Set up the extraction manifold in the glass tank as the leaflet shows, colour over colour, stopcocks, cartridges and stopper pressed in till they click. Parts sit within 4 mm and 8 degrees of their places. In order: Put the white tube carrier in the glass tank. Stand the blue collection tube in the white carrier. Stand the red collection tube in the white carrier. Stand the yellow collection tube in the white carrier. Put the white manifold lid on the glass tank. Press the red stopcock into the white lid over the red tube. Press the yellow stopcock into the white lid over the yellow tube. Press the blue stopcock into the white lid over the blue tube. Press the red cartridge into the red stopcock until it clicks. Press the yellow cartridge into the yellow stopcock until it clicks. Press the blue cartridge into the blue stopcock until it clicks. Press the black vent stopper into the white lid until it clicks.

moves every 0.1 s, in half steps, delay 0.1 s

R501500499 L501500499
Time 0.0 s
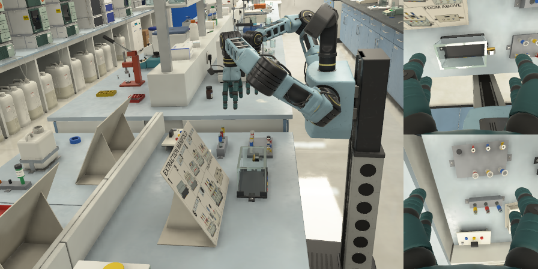C523 R551629677500600500475500403112t519434631i519566631m481566631r481434631e618566716 L522616597500600500525500597112t519566631i519434631m481434631r481566631e543576525

B501503506
B504511521
R501498496 B507522539
B509530554
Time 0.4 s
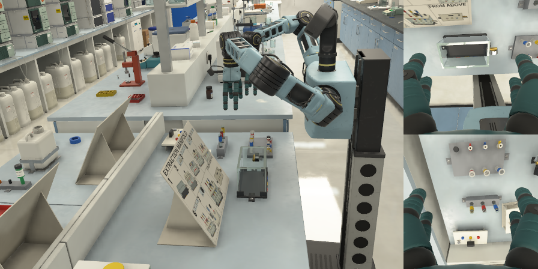C523 R548629674500600499478499402112t519434631i519566631m481566631r481434631e614566714 L521616593500600499522501598112t519566631i519434631m481434631r481566631e543576522

B510533560
B509531556
L507496504 B507524543
B504513525
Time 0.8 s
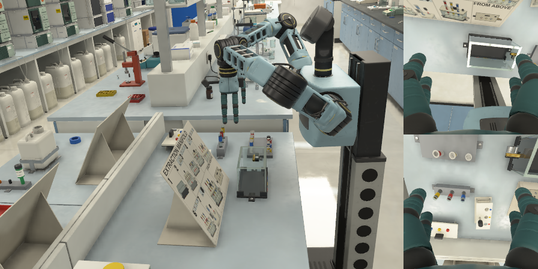C523 R530629646500600500494500400112t519434631i519566631m481566631r481434631e590566699 L517616562501600501506499600112t519566631i519434631m481434631r481566631e551576499

hold
hold
hold
hold
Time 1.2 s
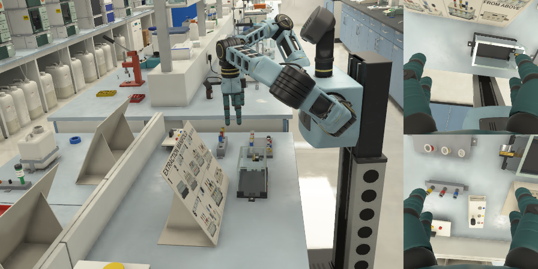C523 R529629644500600500497500400112t519434631i519566631m481566631r481434631e585567695 L518616559500600500503500600112t519566631i519434631m481434631r481566631e554576493

hold
hold
hold
hold
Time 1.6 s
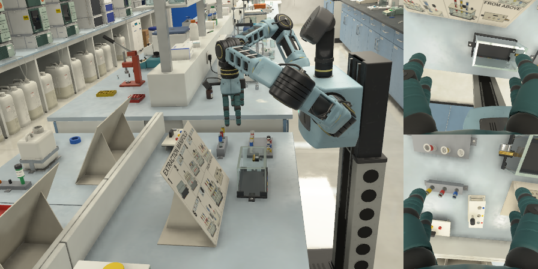C523 R529629643500600500497500400112t519434631i519566631m481566631r481434631e584566695 L517616558500600500503500600112t519566631i519434631m481434631r481566631e554576493

hold
R500496503499500501500
R495492512497502503500
R489484528492504506500e521510516
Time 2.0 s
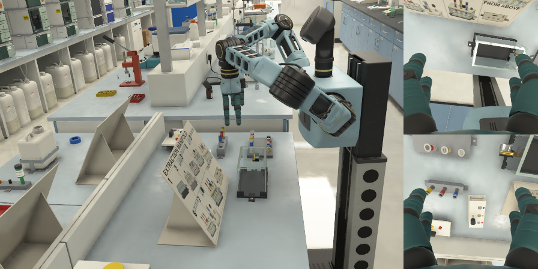C523 R529629643500600500497500400112t519434631i519566631m481566631r481434631e585566695 L517616559500600500503500600112t519566631i519434631m481434631r481566631e554576493

R483476546489506509500e534516525
R478470564484508512500e547526534
R478466579480508517500e554538542
R477466592474508520500e561552549
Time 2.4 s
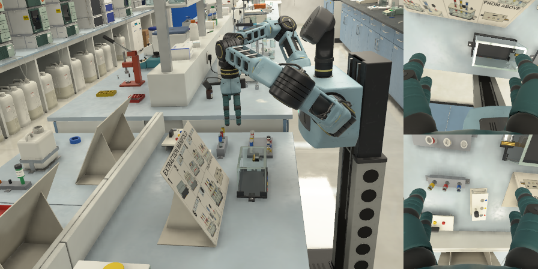C523 R525625651494600492494492401112t519434631i519566631m481566631r481434631e590569699 L517616559500600500503500600112t519566631i519434631m481434631r481566631e554576493

R476470599470506522500e561566551
R478480601466502523500e554584553
R479494596463496526500e544602553
R475510582461488527500e529614549
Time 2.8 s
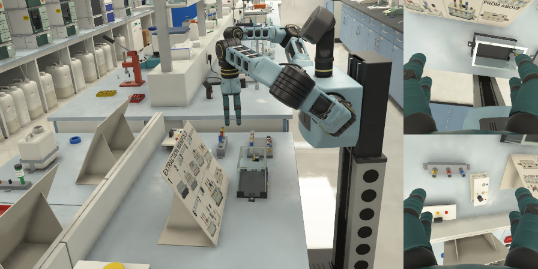C523 R521620667482595474493472404112t519434631i519566631m481566631r481434631e600580708 L518616559500600500503500600112t519566631i519434631m481434631r481566631e554576493

R470526561461478527500e505624542
R459540531462468528500e479624532
R449548497466458529500e450620523
R438552458472448531500e421614511
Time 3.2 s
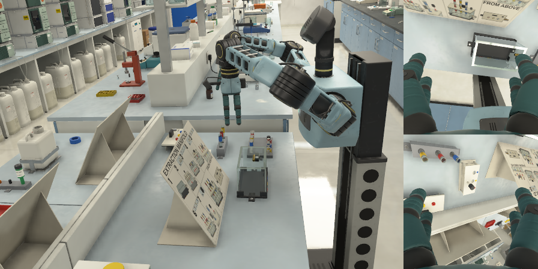C523 R515624677473582449511450414112t519434631i519566631m481566631r481434631e602600716 L518616559500600500503500600112t519566631i519434631m481434631r481566631e554576493

R430550422481438531500e395598495 Le500498503
R427542393491432532500e376572481
R430528371503424532500e362540466
R439518366515420532500e363504456
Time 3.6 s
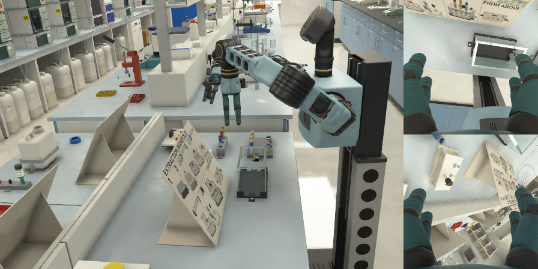C523 R503632664481571432548446431112t519434631i519566631m481566631r481434631e588617716 L517616559500600500503500600112t519566631i519434631m481434631r481566631e554575493

R453510378527420529500e372474448
R466502400539424529500e386446442 Le499500501
R474494426548430527500e406428441
R479486452554436526500e423416440
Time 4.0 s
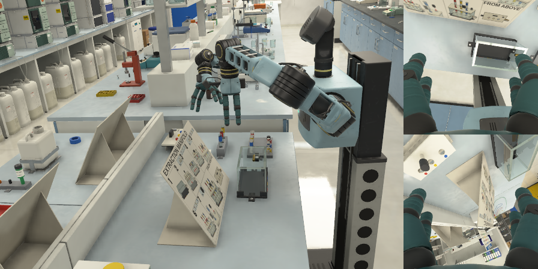C523 R496634645500579439583466455112t519434631i519566631m481566631r481434631e565616708 L517616559500600500503500600112t519566631i519434631m481434631r481566631e554575493

R480478474557442523500e440406439
R483470493558450519500e455404439
R483462507555460516500e468406442
R485456516552468514500e478418446
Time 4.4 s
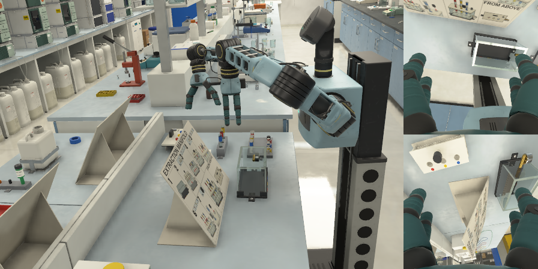C523 R492632641505594467597488479112t519434631i519566631m481566631r481434631e554601698 L517616559500600500503500600112t519566631i519434631m481434631r481566631e554575493

R489456522546476511500e490426454
R492458525539482510500e495438461
R494464522530488508500e502450470
R497474516520492504500
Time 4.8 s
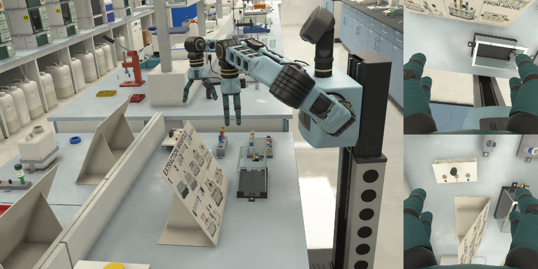C523 R490625646502600493600498491112t519434631i519566631m481566631r481434631e552588690 L517616558500600500503500600112t519566631i519434631m481434631r481566631e554575493

R501486508511496502500
hold
R501498501
hold
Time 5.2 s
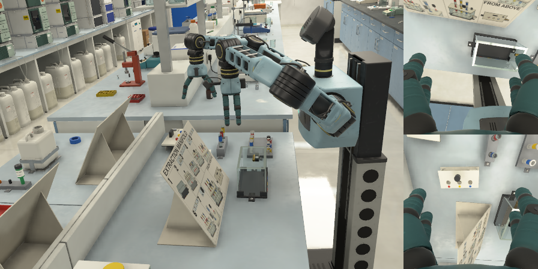C523 R489622647500600500600500494112t519434631i519566631m481566631r481434631e552584687 L517616559500600500503500600112t519566631i519434631m481434631r481566631e554575493

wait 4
R504498498
hold
hold
R504498498
hold
hold
R503502500t500501500i500499500m500499500r500501500 L503500497t500499500i500501500m500501500r500499500
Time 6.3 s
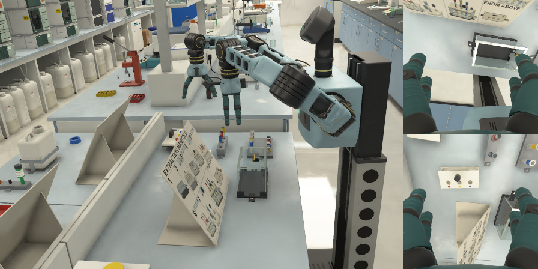C523 R489622647500600500600500493112t519434631i519566631m481566631r481434631e552584687 L517616559500600500503500600112t519566631i519434631m481434631r481566631e554575493

R498518496t500512500i500488500m500488500r500512500 L502502480t500488500i500512500m500512500r500488500
R491540492 L502504459
R482570484t500511500i500489500m500489500r500511500 L501508426t500489500i500511500m500511500r500489500
R475596477t500511499i500490499m500490499r500510499 L502512401t500489500i500511500m500511500r500489500
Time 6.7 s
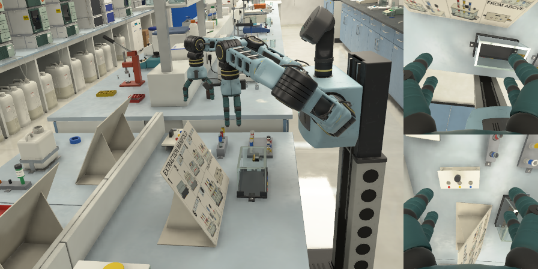C523 R488626647500600500600500494095t519445631i519556632m481556632r481444632e552585688 L517616555500600500503500600095t519555631i519444631m481444631r481556631e555576491

R469614472501500501500t500511500i500489500m500489500r500511500 L503514382t500489500i500511500m500511500r500489500
R466624472t500511500i500489500m500489500r500511500 L502516374t500489500i500511500m500511500r500489500
R466628472t500512500i500488500m500489500r500511500 L503516369t500489500i500510500m500511500r500489500
R467628474t500512500i500489500m500489500r500511500e466546472 L503516369t500489500i500511500m500511500r500489500e557552441
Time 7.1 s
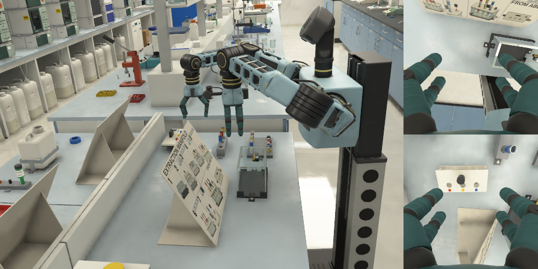C523 R483645642501600501600499494070t519458631i519544631m481544631r481456631e547591685 L517619536500600501503499600070t519542631i519456631m481456631r481544631e562584479

R470622476t500512500i500489500m500489500r500511500e468542469 L504514375t500489500i500511500m500511500r500489500
R476612482t500511500i500488500m500488500r500512500e473544473 L503512385t500488500i500511500m500511500r500489500
R485592490t500505500i500489500m500489500r500511500e481542483 L503510409t500490500i500512500m500512500r500488500
R494570495t500504500i500495500m500495500r500505500e490530491 L503508433t500494500i500507500m500505500r500493500
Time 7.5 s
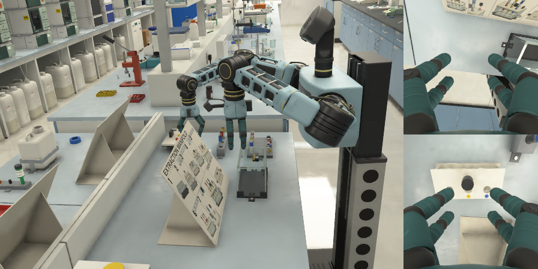C523 R478665638501600501600499494042t519472631i519531632m481531632r481469632e541599681 L517621515500600501503499600044t519528632i519468632m481468632r481532632e572593470

R500552500i500498499m500498499r500502499e493524496 L503504463t500497499i500506499m500506499r500494499
R501538501t500508499i500491498m500491498r500509498e497514497 Lt500496499i500505499m500505499r500495499
R503524503t500501500i500498500m500498500r500502500e497510497 Lt500491497i500513496m500514496r500487496
R501512501t500499500r500501500e499508499 Lt500498499i500504499m500504499r500496499
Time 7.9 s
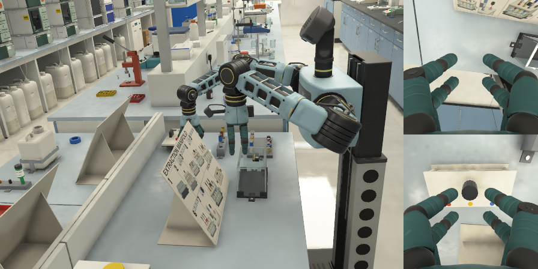C523 R477674638500600501600500494030t519478631i519524631m481524631r481476631e540603679 L518622508500600501503499600030t519522631i519476631m481476631r481524631e575597467

Re499506499 L501498501t500503501i500499501m500499501r500501501
Rm500501500
Lm500497501
hold
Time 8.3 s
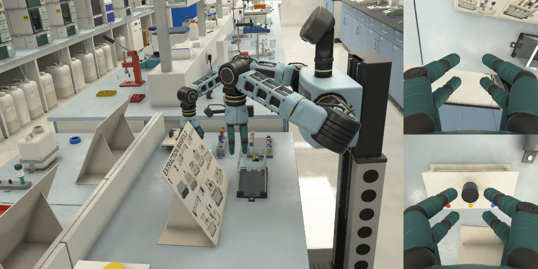C523 R477675638500600500600500494034t519475631i519525631m481525631r481475631e540604679 L518622508500600500503500600029t519523631i519478631m481478631r481522631e575597467

hold
hold
R502498504 L503498503
L504496504
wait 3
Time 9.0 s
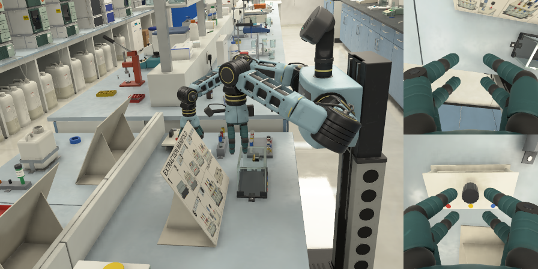C523 R477675638500600500600500494034t519475631i519525631m481525631r481475631e540604680 L518622509500600500503500600030t519523631i519477631m481477631r481523631e575597467

L503500500
hold
R503500500
R501502499
Rt500511500i500489500m500489500r500511500
Rt500504499i500494499m500494499r500505499
Rt500504500i500496500m500496500r500503500
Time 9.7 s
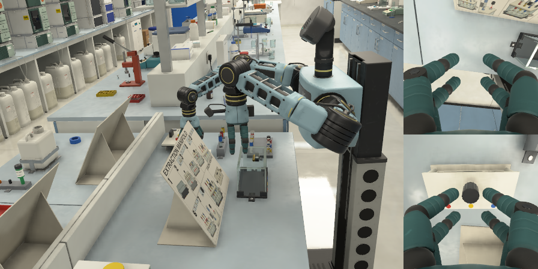C523 R477675638500600500600500494024t519480631i519521631m481521631r481479631e540604679 L518622509500600500503500600030t519523631i519477631m481477631r481523631e575597467

Rt500505500i500495500m500495500r500504500
Rt500504500m500496500
Rt500502500i500498500m500496500
Rt500503499i500495498m500497499r500502499
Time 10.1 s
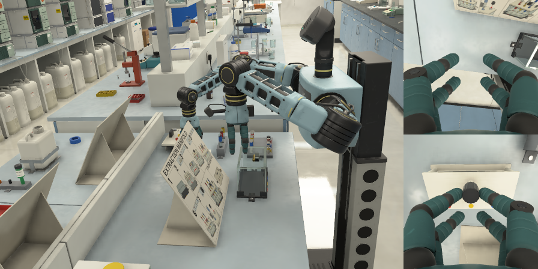C523 R477675638500600500600500494019t519483631i519518632m481516631r481484631e540604679 L518622509500600500503500600030t519523631i519477631m481477631r481523631e575597467

Rt500509497i500486495m500490496r500510496
Rt500515494i500478490m500482492r500518492
Rt500516493i500476489m500482491r500518491
Rt500516494i500475489r500513494
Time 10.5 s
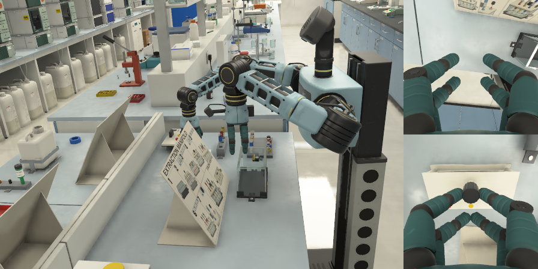C523 R477675638500600500600500494016t519484631i519517631m481506627r481493627e540604679 L518622509500600500503500600030t519523631i519477631m481477631r481523631e575597467

R503498500t500516494
R503486500m500489495
R503468500
R516442500500494500500
R538422502499484501500
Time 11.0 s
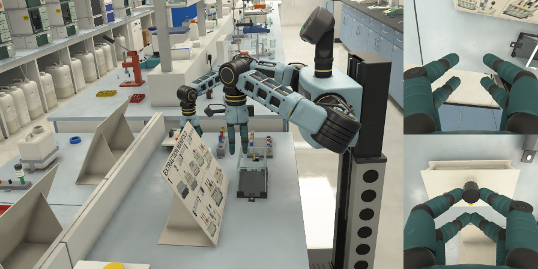C523 R477673638500600500600500494016t519485631i519517631m481505627r481494627e540604679 L518622509500600500503500600030t519523631i519477631m481477631r481523631e575597467

R567412503497470500500
R592412504497458500500
R608416505497450497500
R615420506497448497500
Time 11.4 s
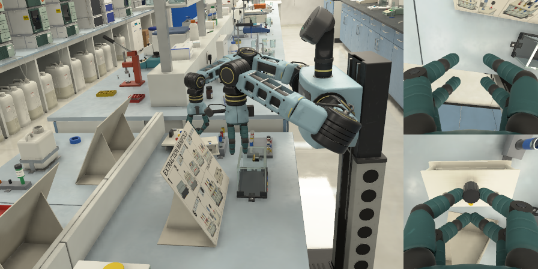C523 R487659638499600499599501511016t519485631i519517631m481505627r481494627e545598686 L518622509500600500503500600030t519523631i519477631m481477631r481523631e575597467

R616420504498446496500e560472553
R616420504498446496500
R610430485498444496500
R598448453497442495500
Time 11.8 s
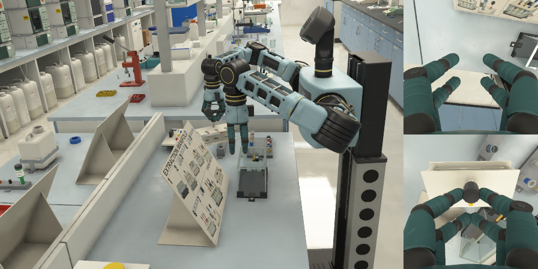C523 R506646638500600498592501540016t519485631i519517631m481505627r481494627e556593696 L518622509500600500503500600030t519523631i519477631m481477631r481523631e575597467

R581468417497440495500
R570484391497438495500
R560492377498440496500e448474432
R557498372498440496500e443474420
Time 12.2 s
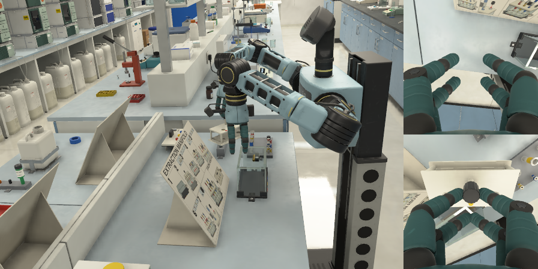C523 R520641625502600497573500568016t519485631i519517631m481505627r481494627e556590695 L518622509500600500503500600030t519523631i519477631m481477631r481523631e575597467

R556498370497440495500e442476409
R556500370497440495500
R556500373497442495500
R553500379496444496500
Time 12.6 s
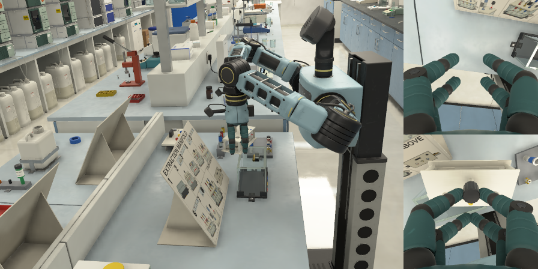C523 R528640604506600499546499589016t519485631i519517632m481505627r481494627e547586681 L518622509500600500503500600030t519523631i519477631m481477631r481523631e575597467

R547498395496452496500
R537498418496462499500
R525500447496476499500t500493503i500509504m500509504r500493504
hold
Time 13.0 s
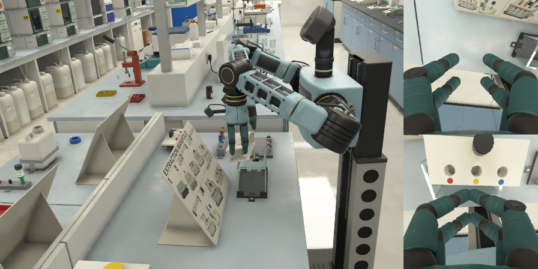C523 R536640587508600499521499598000t519493628i519505627m481505627r481494627e540585665 L518622508500600500503500600030t519523631i519477631m481477631r481523631e575597467

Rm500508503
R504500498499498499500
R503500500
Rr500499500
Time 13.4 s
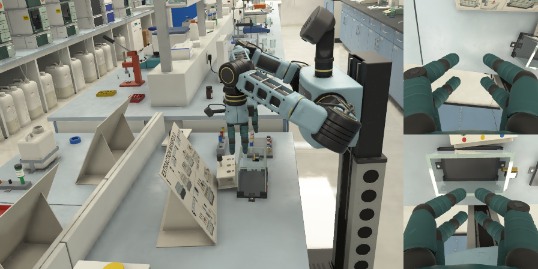C523 R537640585508600499517500598011t519487631i519513631m481513631r481487631e539585662 L518622509500600500503500600030t519523631i519477631m481477631r481523631e575597467

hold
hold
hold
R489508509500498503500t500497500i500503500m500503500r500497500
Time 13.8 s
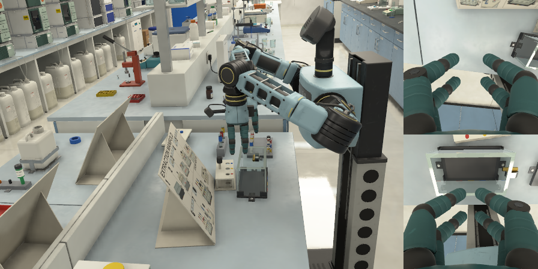C523 R537640585509600499517500599011t519487631i519514631m481514631r481487631e539585662 L518622508500600500503500600030t519523631i519477631m481477631r481523631e575597467

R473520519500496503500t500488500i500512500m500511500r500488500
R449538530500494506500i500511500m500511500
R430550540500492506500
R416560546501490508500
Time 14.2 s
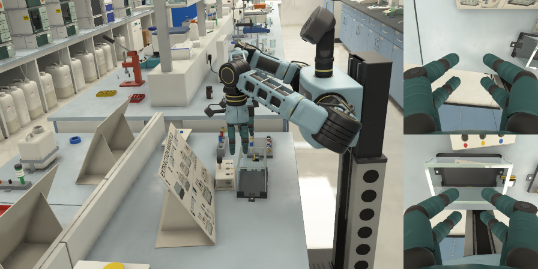C523 R531644588507600499515500599031t519476631i519523631m481523631r481477631e539587663 L518622508500600500503500600030t519523631i519477631m481477631r481523631e575597467

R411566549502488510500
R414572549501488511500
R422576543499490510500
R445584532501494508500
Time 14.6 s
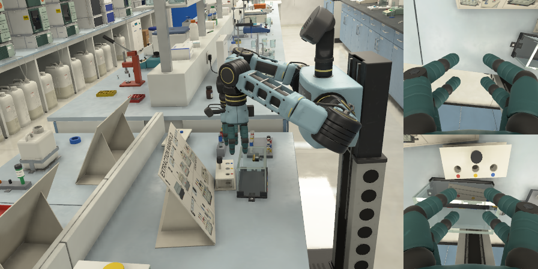C523 R516656595503600500508500600034t519475631i519525631m481525631r481475631e538594668 L518622508500600500503500600030t519523631i519477631m481477631r481523631e575597467

R470586519
R489576509
R499560504
R503546503e496516496
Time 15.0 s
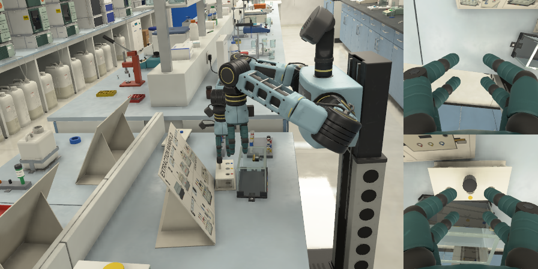C523 R510669598500600500507500600034t519475631i519525631m481525631r481475631e536600669 L518622508500600500503500600030t519523631i519477631m481477631r481523631e575597467

R503536503e497508495
R501522501e497508495
R501510501e499504499
hold
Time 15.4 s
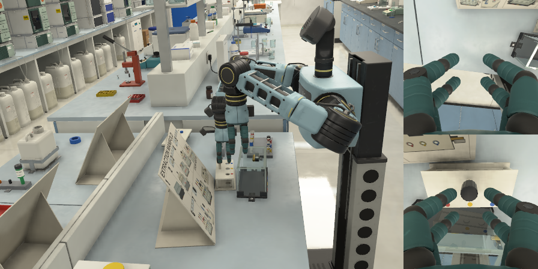C523 R510675598500600500506500600034t519475631i519525631m481525631r481475631e536603669 L518622508500600500503500600030t519523631i519477631m481477631r481523631e575597467

hold
hold
R500498500
R499498499t500505500i500493500m500494500r500506500
R499498499t500511500i500489500m500488500r500512500
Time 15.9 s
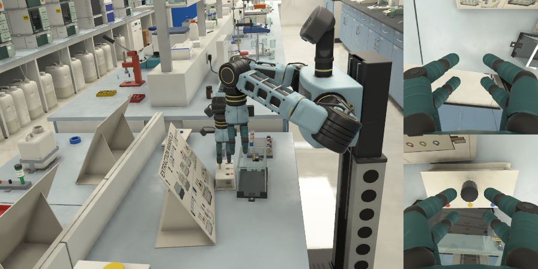C523 R510675598500600500507500600034t519475631i519525631m481525631r481475631e535603669 L518622508500600500503500600030t519523631i519477631m481477631r481523631e575597467

Rt500504500i500497499m500497500r500503500
Rt500505499i500491497m500492498r500508498
Rt500509497i500484494m500486495r500514495
Rt500515494i500475490m500477490r500523490
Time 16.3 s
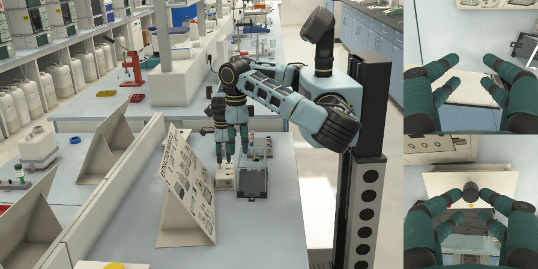C523 R510675598500600500507500600019t519482631i519517630m481516630r481484630e535603668 L518622508500600500503500600030t519523631i519477631m481477631r481523631e575597467

Ri500478491m500482492
Rt500515494i500478490r500512494
R501496501
R501480501r500510495
R501458501
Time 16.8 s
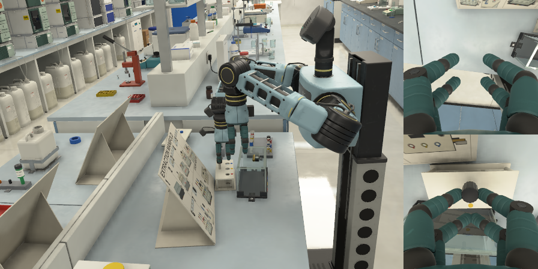C523 R510675598500600500507500600016t519483630i519515630m481506627r481494627e535603668 L518622508500600500503500600030t519523631i519477631m481477631r481523631e575597467

R501430501
R503408503
R503396503
R503390503
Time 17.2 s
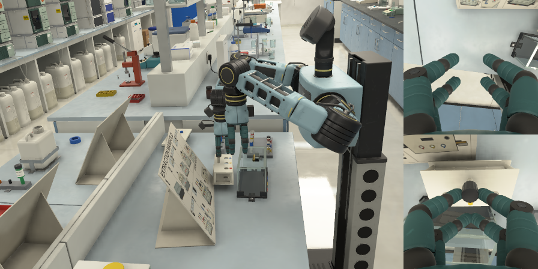C523 R510666598500600500507500600016t519483630i519515630m481506627r481494627e536599669 L518622508500600500503500600030t519523631i519477631m481477631r481523631e575597467

R501390501
R506392500
R524404491500502497500
R546422482500504494500e510462485
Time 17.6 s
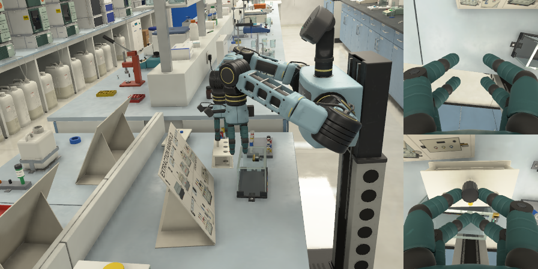C523 R510648598499600500507500600016t519483630i519515630m481506627r481494627e539592669 L518622508500600500503500600030t519523631i519477631m481477631r481523631e575597467

R576452466499508492500e509468481
R596480454498510490500
R607502451499512489500
R603510453498512490500
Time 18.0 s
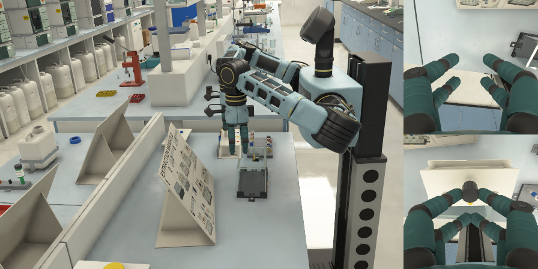C523 R520638593503600499510500599016t519483630i519515630m481506627r481494627e540586667 L518622508500600500503500600030t519523631i519477631m481477631r481523631e575597467

R586512464499510492500
R561510474498508493500
R536506486
R518502495
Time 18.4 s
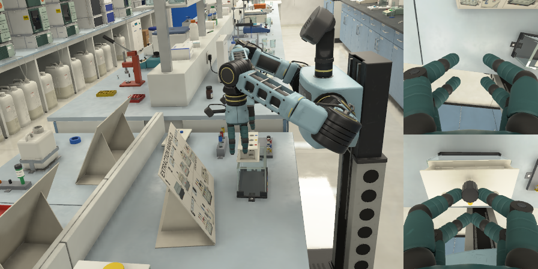C523 R535640586507600499516500599016t519483630i519515630m481506627r481494627e540585663 L518622508500600500503500600030t519523631i519477631m481477631r481523631e575597467

hold
hold
hold
R503506500
